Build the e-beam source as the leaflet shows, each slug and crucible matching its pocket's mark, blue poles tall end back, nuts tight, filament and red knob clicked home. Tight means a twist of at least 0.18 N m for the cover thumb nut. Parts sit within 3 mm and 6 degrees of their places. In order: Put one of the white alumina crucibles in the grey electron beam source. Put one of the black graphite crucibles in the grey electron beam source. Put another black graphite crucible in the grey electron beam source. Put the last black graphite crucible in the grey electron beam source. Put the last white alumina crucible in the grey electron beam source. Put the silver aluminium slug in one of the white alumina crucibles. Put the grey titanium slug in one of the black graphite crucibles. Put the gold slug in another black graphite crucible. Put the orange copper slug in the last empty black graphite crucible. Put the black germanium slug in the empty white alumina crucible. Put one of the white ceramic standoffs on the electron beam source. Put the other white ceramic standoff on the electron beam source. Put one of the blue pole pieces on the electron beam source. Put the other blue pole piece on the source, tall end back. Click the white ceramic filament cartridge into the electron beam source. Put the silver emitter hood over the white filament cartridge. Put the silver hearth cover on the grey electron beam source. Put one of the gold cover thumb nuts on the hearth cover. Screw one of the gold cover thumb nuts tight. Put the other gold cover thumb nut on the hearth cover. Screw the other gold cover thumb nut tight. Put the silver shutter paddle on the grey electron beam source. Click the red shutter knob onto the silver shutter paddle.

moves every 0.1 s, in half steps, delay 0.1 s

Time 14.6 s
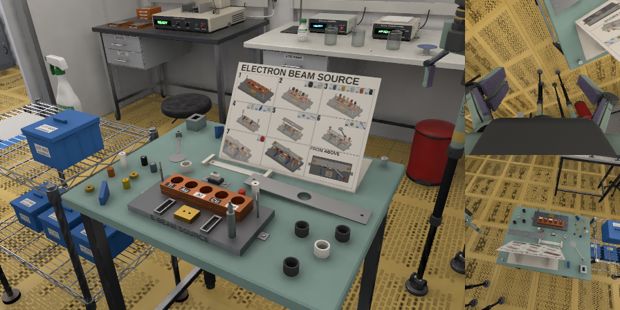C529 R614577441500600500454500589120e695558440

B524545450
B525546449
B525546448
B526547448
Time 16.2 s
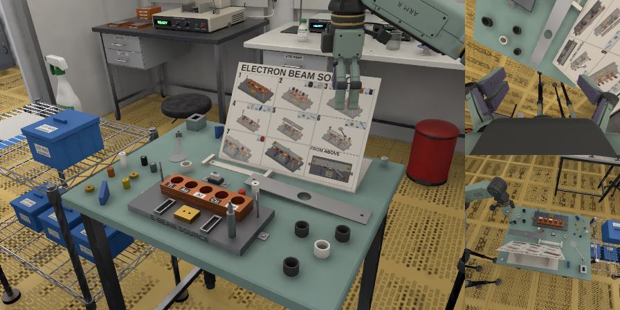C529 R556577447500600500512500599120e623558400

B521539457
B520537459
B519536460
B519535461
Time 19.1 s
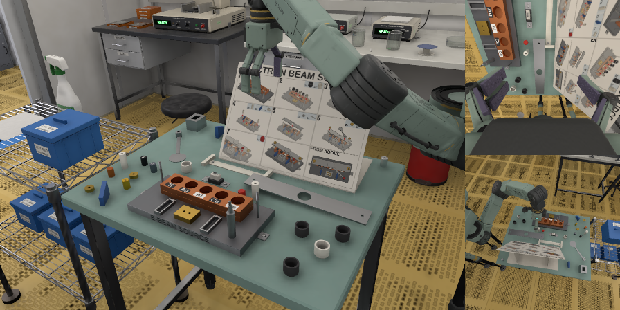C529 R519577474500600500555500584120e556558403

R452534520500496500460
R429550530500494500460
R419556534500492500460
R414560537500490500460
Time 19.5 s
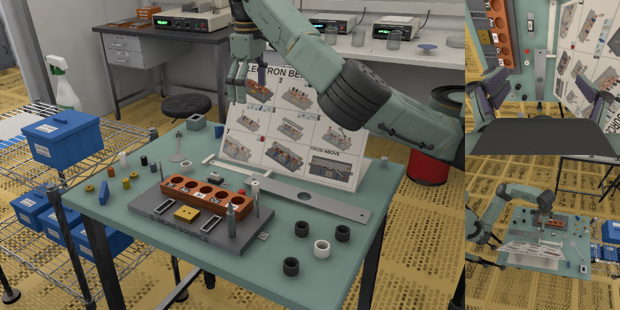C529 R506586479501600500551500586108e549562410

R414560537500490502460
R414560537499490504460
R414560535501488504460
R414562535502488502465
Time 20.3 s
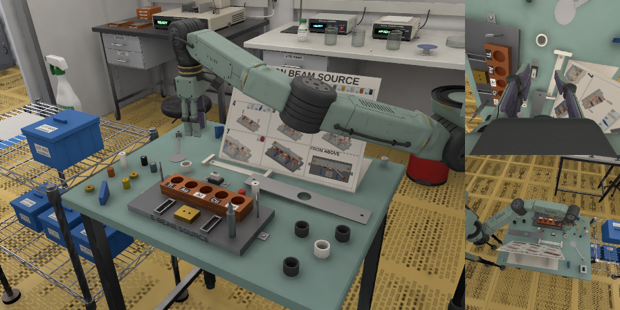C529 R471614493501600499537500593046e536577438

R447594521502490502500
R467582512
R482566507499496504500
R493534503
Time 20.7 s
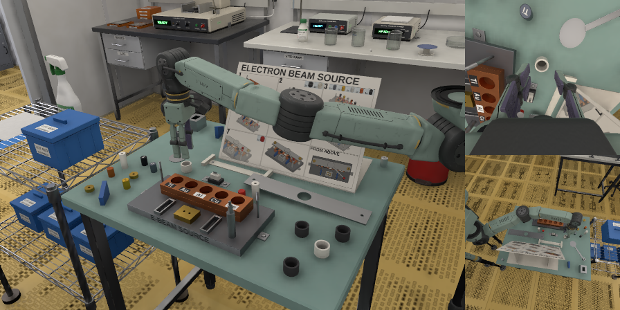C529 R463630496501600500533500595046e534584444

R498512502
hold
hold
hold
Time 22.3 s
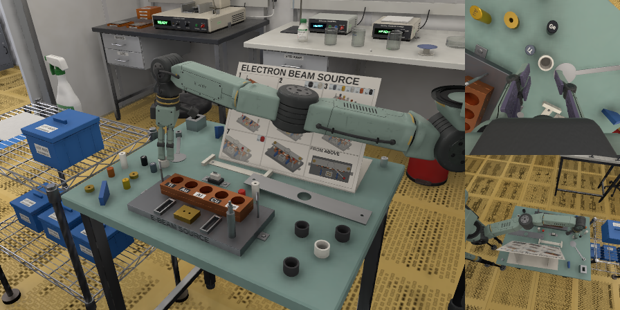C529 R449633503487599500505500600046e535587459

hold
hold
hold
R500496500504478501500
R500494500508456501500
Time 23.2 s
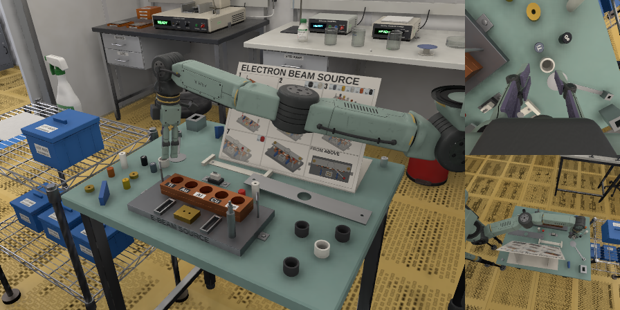C529 R449632503484599501456492589046e535587457

R497494504514420501500
R497496504514418501500
R495496503514418501500
R493498503514418503500
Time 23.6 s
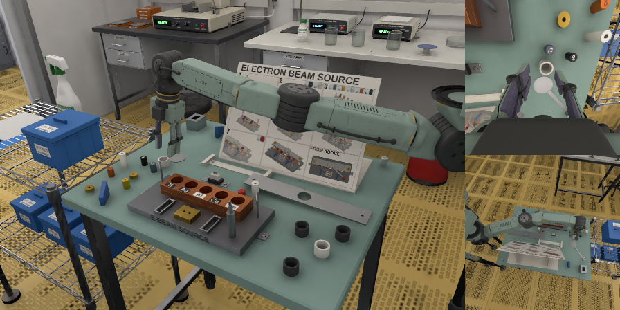C529 R448630503483599501413485547046e535586457

R495498503514420503500
R495500503516418501500
R494500501516420501500
R493504503516420501500
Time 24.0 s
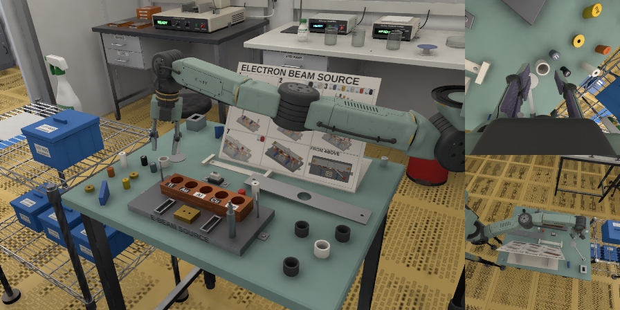C529 R447630504481598501404482480046e535586459

R495504503516418501500
R496504501516418501500
R496504501516420501500
R498506502516420501500
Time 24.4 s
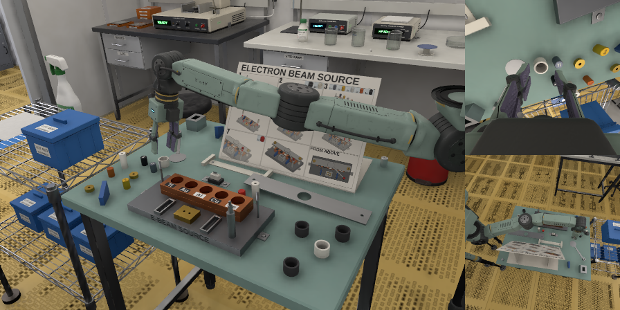C529 R446631505480598501428486432046e535586459

R498508502516420501500
R498508500518422503500
R498506500514436503500
R500504500512452500500
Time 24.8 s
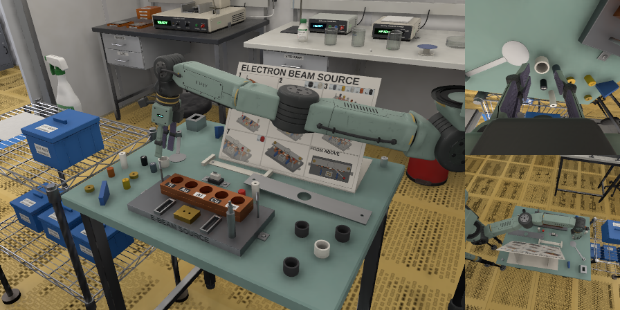C529 R445632505478597501478496403046e535587457

R502504502506472499500
R500502500
hold
hold
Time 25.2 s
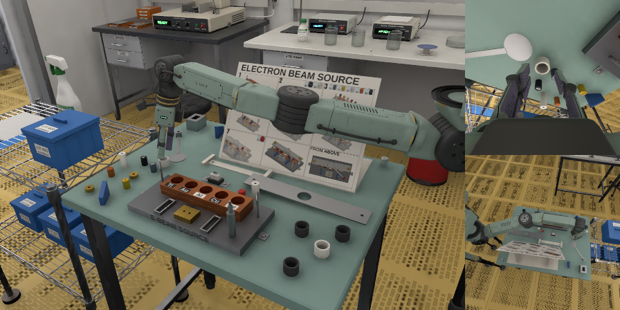C529 R445633505478597501495500400046e535587457

hold
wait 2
R500512500
R500526500
R498528500
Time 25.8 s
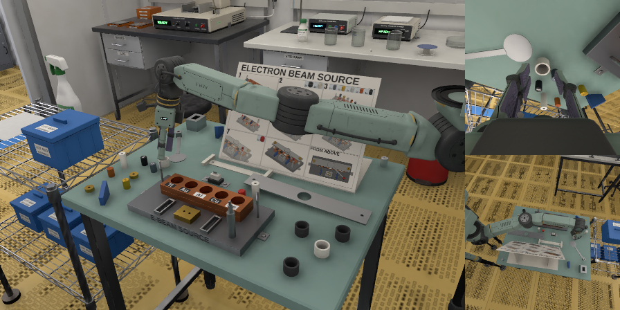C529 R445635505478597501495500400046e535587456

R500520500502500500500
R500512500
R500504500
hold
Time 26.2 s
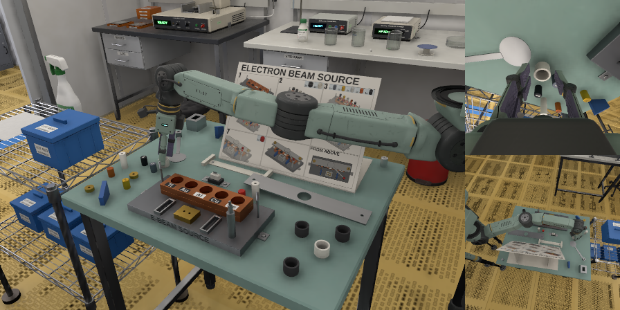C529 R445639505478597502495500400046e534589454

R500498500500500500477
hold
R500500500
hold
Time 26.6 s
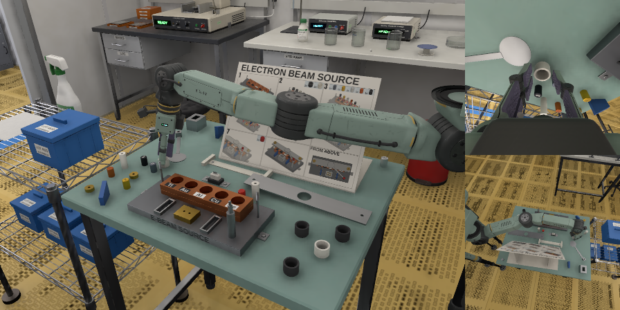C529 R445638505478597502495500400035e534589454

hold
hold
R500496500500500500492
R503478496500504500500
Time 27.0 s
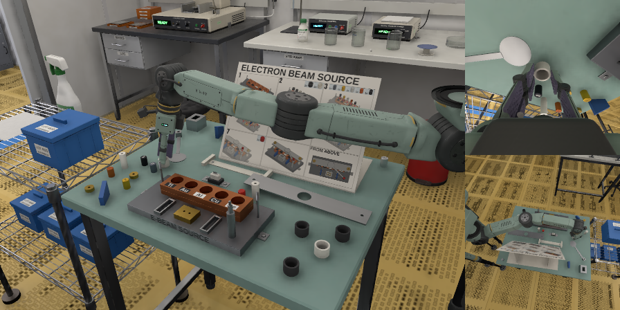C529 R445638505478597502495500400030e534589454

R508456489500506500500
R520444469500510500500
R532446449498514498500
R543456431500518498500
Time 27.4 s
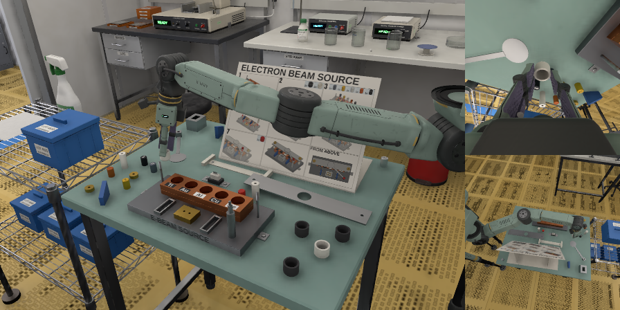C529 R449628499477597503487500401030e534583444

R553468422500522498500
R556478415500524498500
R556484417501524496500
R557488413499526496500
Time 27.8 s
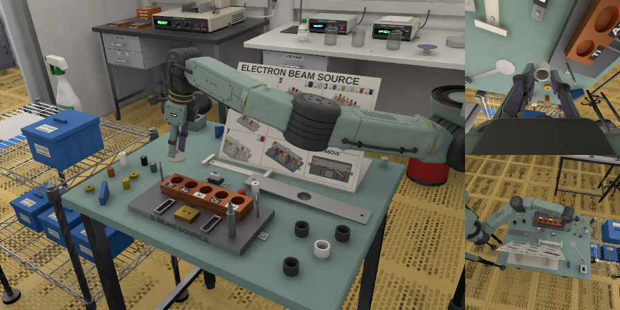C529 R461622482478597507471500404030e539579417

R556490415500526498500
R556490415500524498500
R556492415500524498500
R554498418500520498500
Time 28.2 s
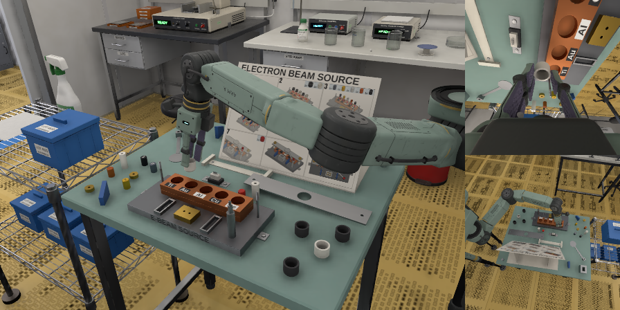C529 R471620466479597510456500410030e547579401

R548508429500516498500
R534520447498512498500
R520528469500508498500
R508520487500504498500
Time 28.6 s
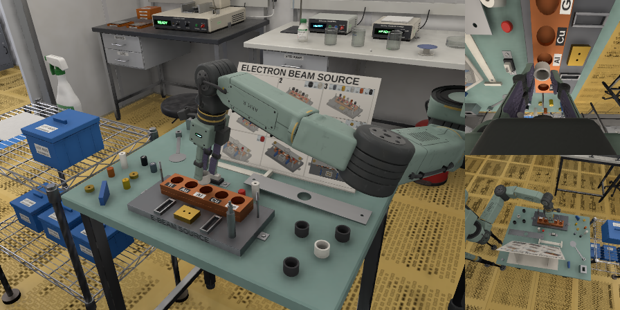C529 R480623453481597512446500416030e556581386

R501506496500502500500
hold
R500500500
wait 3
R500500498
R499500496
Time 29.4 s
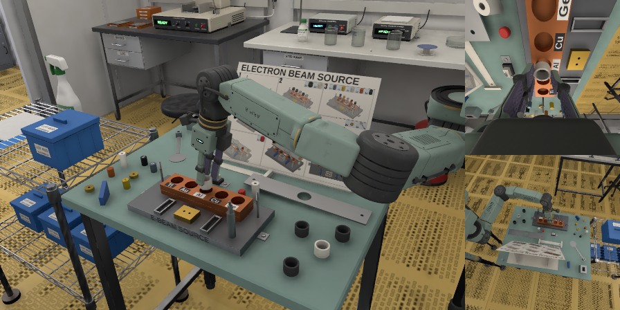C529 R481624452481597513445500416030e558582384

R499502496
R500506498
R500508500
R500510502
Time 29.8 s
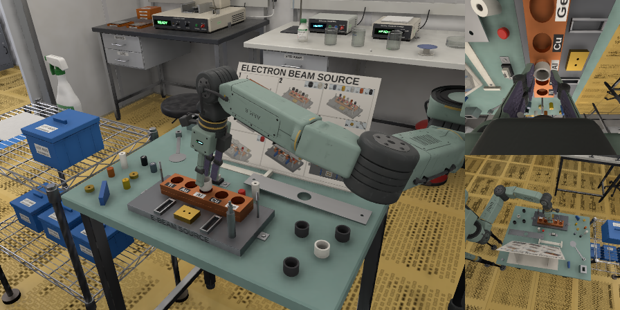C529 R481625451481597513445500416030e558583383

R500512502
R500512500
R500510498
R500510500
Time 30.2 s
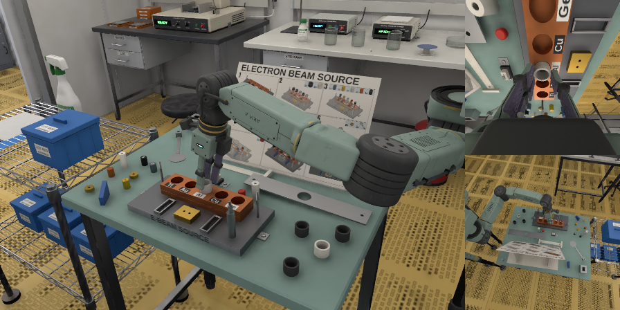C529 R480628451481597513445500416030e558584383

R500512500
R500512500
R500508500
hold
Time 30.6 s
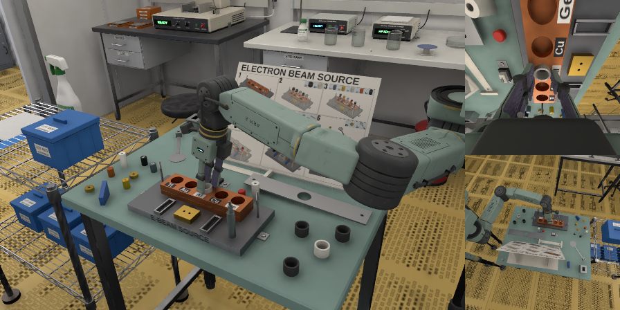C529 R481630451481597513445500416030e558585383

hold
R500500500
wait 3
R500500500500500500511
hold
hold
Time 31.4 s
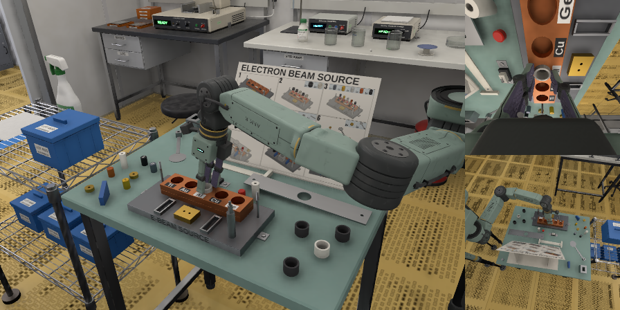C529 R481630451481597513445500416031e558585383

hold
R502494500
R507478497498500500500
R521464488498500498505
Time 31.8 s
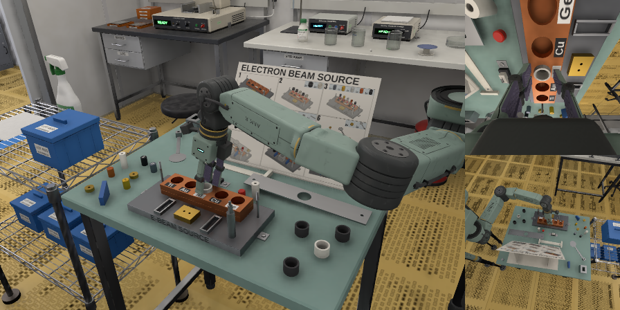C529 R481630451481597513445500416041e558585383

R545462474497500495500
R566468461497500493500
R581476456495500493500
R588484451496500491500
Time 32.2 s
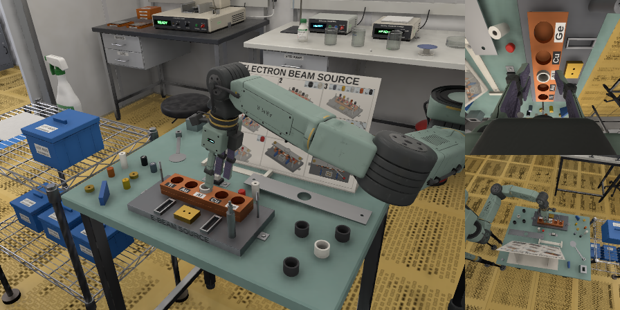C529 R490622446484598511445500416046e564580378

R591488448494500489500
R593490448494500489500
R591494450494500489500
R593500448494500489500
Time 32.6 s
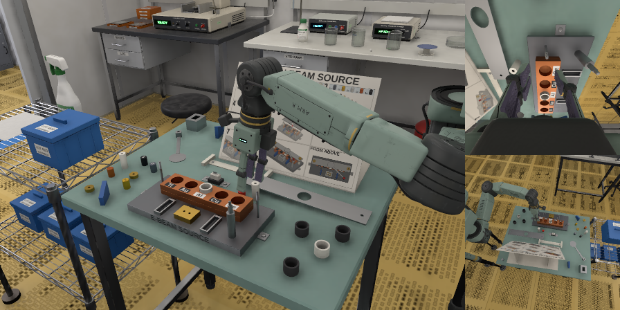C529 R509619436489599507445500416046e578578369

R591510450494500489500
R584526454494500489500
R570544460494500491500
R550554473495500493500
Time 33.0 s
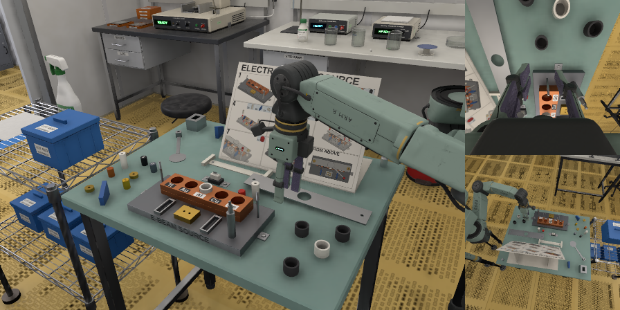C529 R528621425496600502445500416046e593579361

R532558483497500493500
R514546492
R504524499
hold
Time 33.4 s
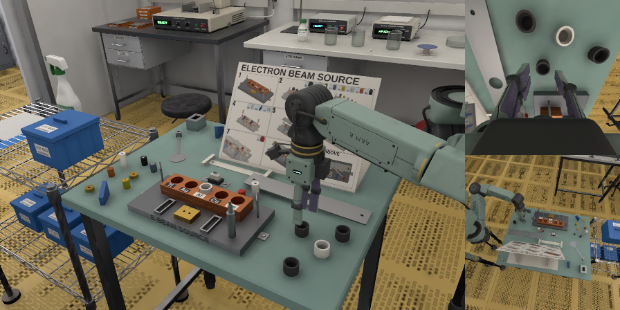C529 R535633421499600500445500416046e599584358

hold
hold
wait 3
R498514500
R496528499
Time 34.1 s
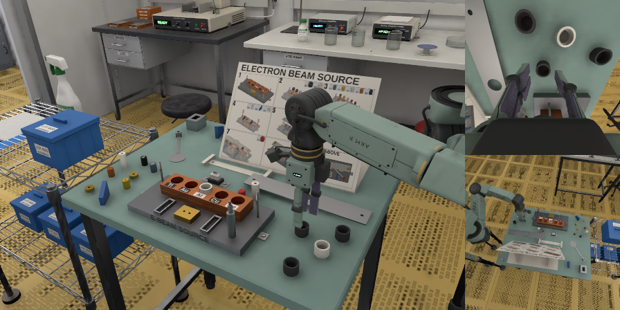C529 R535633421499600500445500416046e599585358

R498530500
R500522498
R500510500
R500504500
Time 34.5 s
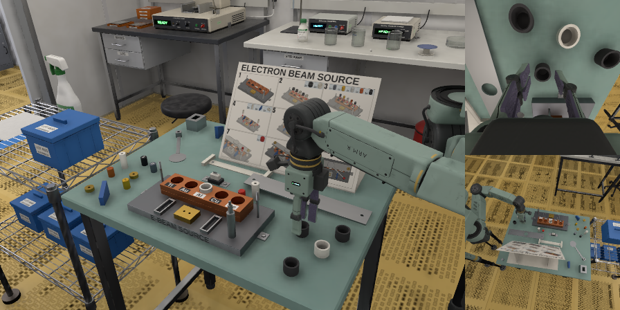C529 R535639421500600500445500416046e599587357

hold
R500500500500500500477
hold
hold
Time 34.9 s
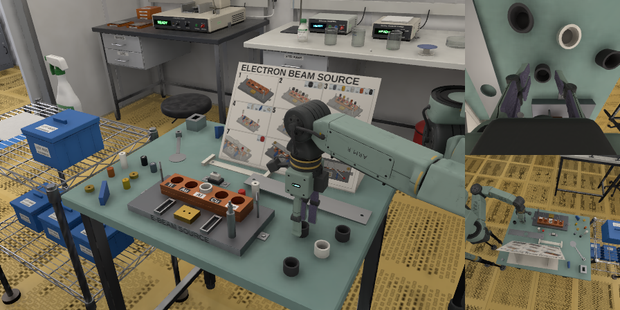C529 R535639421500600500445500416044e599587357

hold
hold
hold
hold
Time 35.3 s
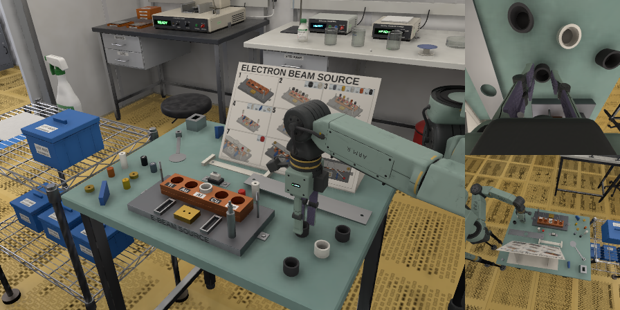C529 R535639421500600500445500416030e599587357

R500500500500500500492
R500496500
R498472502
R493446505
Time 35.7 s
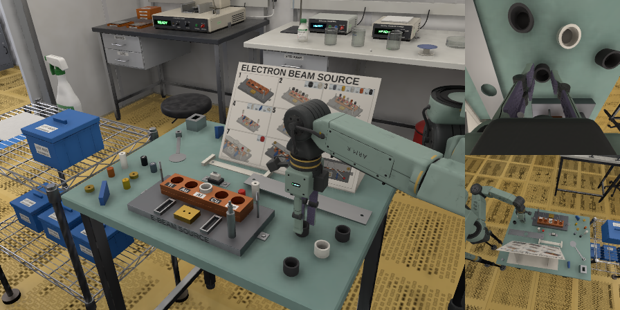C529 R535637421499600500445500416030e599586358

R485428518
R471424533
R454434551
R439450564
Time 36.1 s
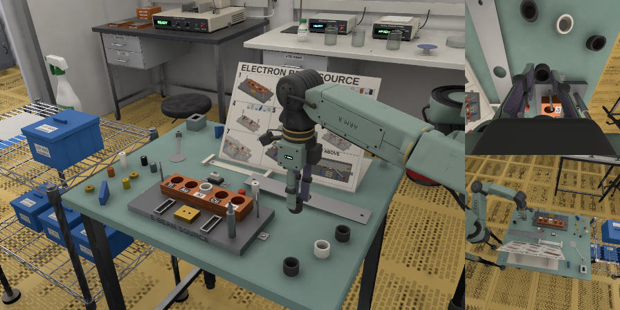C529 R530623426500600500445500416030e594579361

R430468571
R426482572500500500500
R420494569
R417502564
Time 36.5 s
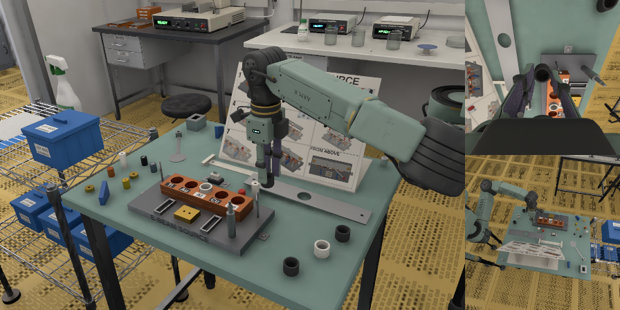C529 R513617443501600500445501416030e571572376

R412508561
R411510553
R406512548
R403514543
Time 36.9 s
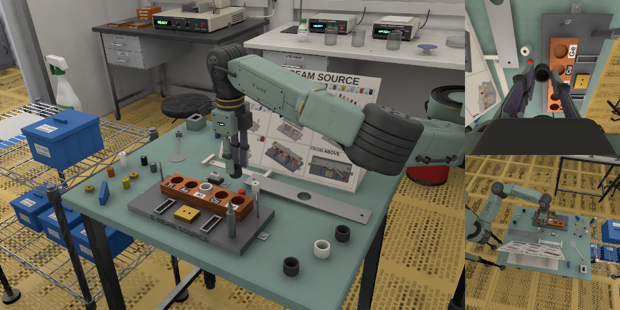C529 R496618454501600500445501416030e559572387

R400514536
R401514531
R402516527
R405520521
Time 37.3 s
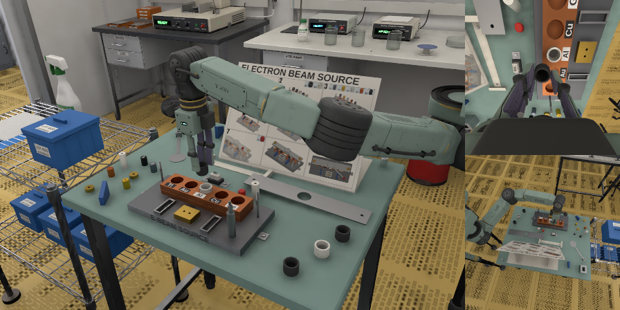C529 R472621462501600500445501416030e543576409

R422524516
R450526509
R473518503
hold
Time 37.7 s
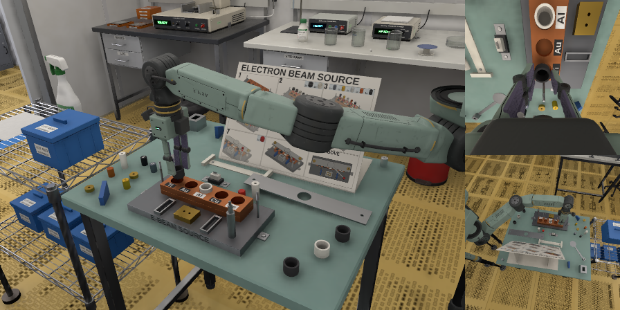C529 R460625465501600500445501416030e538580422

hold
hold
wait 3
R500502500
R498504500
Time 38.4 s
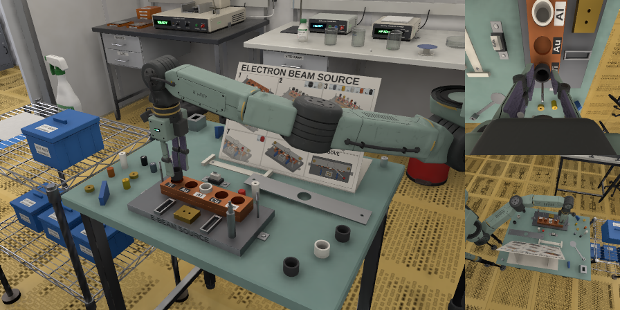C529 R460625465500600500445500416030e538580421

R498508500
R500510500
R500512498
R500510498
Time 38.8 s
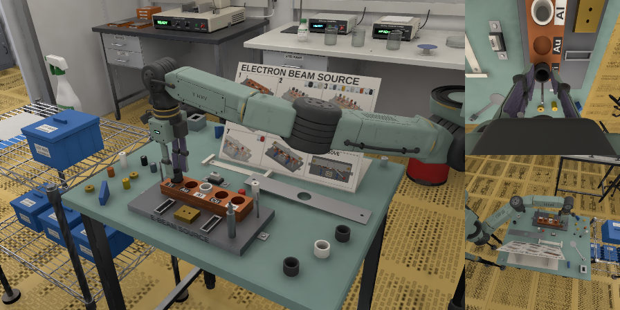C529 R460627465500600500445500416030e538581421

R500510500
R500510500
R500512500
R500512500
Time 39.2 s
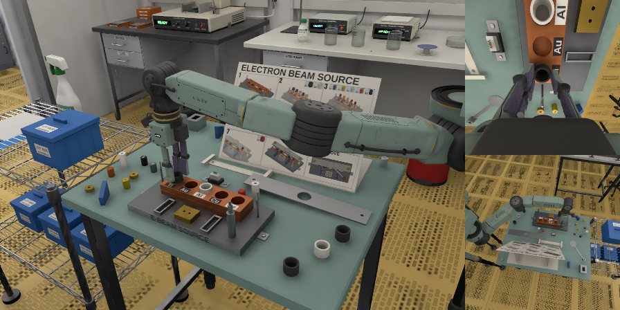C529 R460629465500600500445500416030e538582421

R500510500
hold
hold
R500502500500500500511
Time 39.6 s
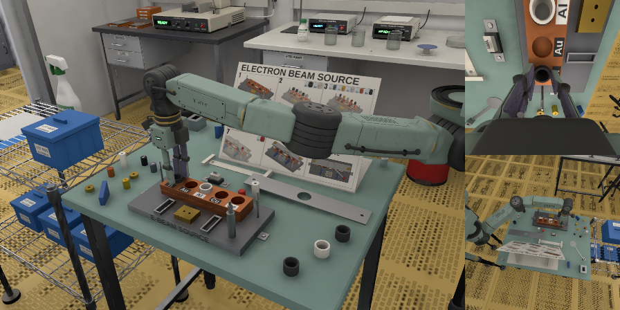C529 R460630465500600500445500416030e538582420

hold
hold
R500500500
R502486498
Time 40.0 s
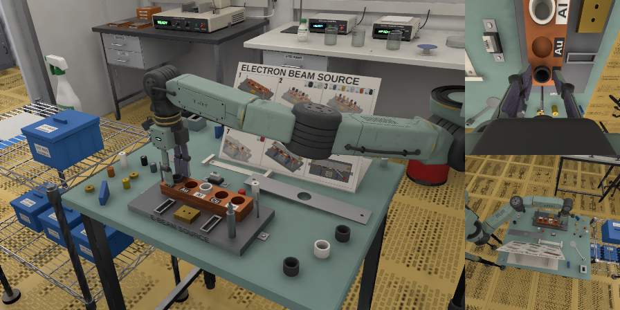C529 R460631465500600500445500416041e538582420

R505464497
R519448487500500500505
R542446473
R563458459
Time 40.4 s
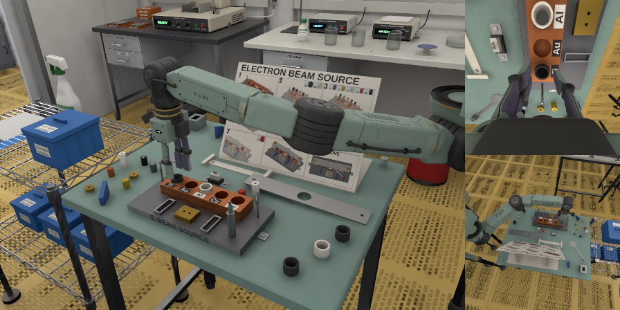C529 R462624464500600500445500416041e539579419

R579470447
R586482443
R587490435
R586496430
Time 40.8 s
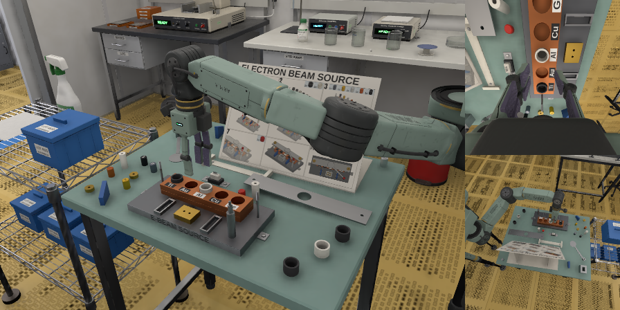C529 R480617452499600500445499416046e553573395

R584498428
R578498427e569506423
R576498420
R570500417
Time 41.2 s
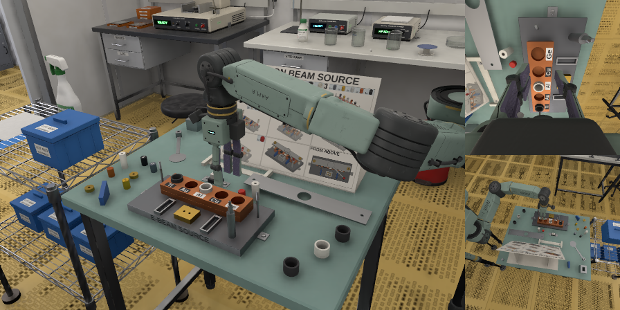C529 R495617438499600500445499416046e564573381

R567498413
R563500410
R559504409
R553512408
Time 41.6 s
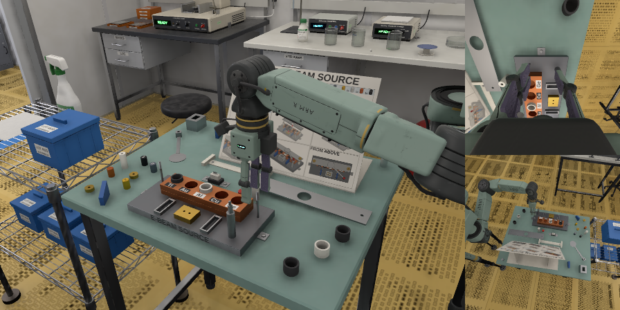C529 R510616420499600500445500416046e582574368

R550520405
R545536413
R536552427e567518476
R526560448e555502486
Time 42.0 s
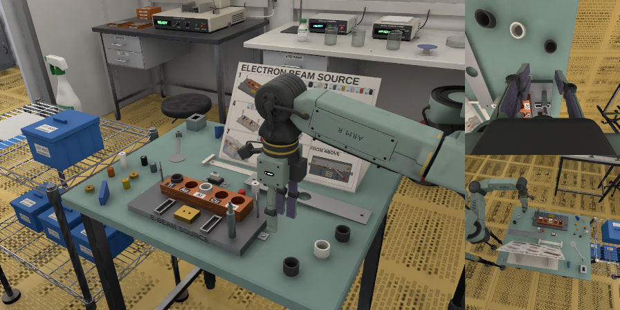C529 R521621400499600500445500416046e599580359

R516560468e532506492
R506544487
R501520496
hold
